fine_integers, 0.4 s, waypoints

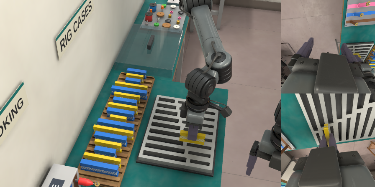R 285 -48 92, 1 -1 -100, -96 -27 0, 11. L 448 208 228, 0 0 -100, 0 -100 0, 94. Base. Camera 1081 187 953, -67 -36 -65, -48 88 1
28504,-4779,9198,25012,-19005,126,1104,44837,20845,22767,-31415,-2,13,9400,0,0,0

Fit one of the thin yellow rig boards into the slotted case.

26253,-2781,6478,25008,-19014,40,0,44854,20846,22777,-31417,-2,4,9400,16,-12,-1
